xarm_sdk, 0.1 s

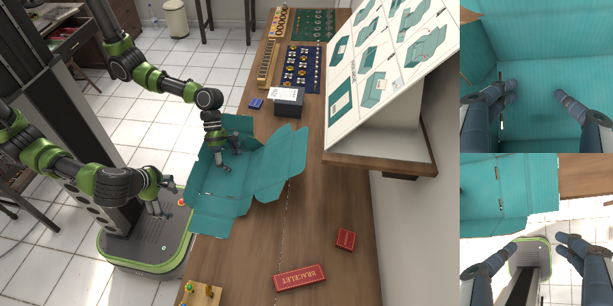R 380 -193 878, 21 10 -97, 1 -99 -10, 61, tips 0 -40 146, 12 38 147, -12 38 147. L 514 40 822, 38 -1 -93, -15 -99 -5, 58, tips 0 37 145, 12 -37 146, -12 -38 146. Base. Camera 719 -549 1581, -22 62 -76, 97 23 -9
right.set_servo_cartesian([380.4, -192.6, 878.1, -173.9, -11.9, -0.6])
right.set_gripper_position(408)
right.move_thumb(0.0, -39.6, 145.9)
right.move_index(11.5, 37.8, 146.6)
right.move_middle(-11.5, 38.4, 146.5)
left.set_servo_cartesian([514.3, 40.5, 821.8, -176.6, -21.9, -9.9])
left.set_gripper_position(390)
left.move_thumb(0.0, 37.2, 145.0)
left.move_index(11.5, -37.2, 146.1)
left.move_middle(-11.5, -38.3, 146.0)
base.move(0.0, 0.0, 0.0)

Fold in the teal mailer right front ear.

right.set_servo_cartesian([381.0, -192.8, 875.7, -173.9, -11.8, -0.6])
right.move_thumb(0.0, -39.8, 145.9)
right.move_index(11.5, 38.5, 146.6)
right.move_middle(-11.5, 38.5, 146.5)
left.set_servo_cartesian([512.4, 42.1, 814.2, -175.6, -21.3, -10.2])
left.set_gripper_position(412)
left.move_thumb(0.0, 40.3, 146.0)
left.move_index(11.5, -37.5, 146.2)
left.move_middle(-11.5, -38.3, 147.1)
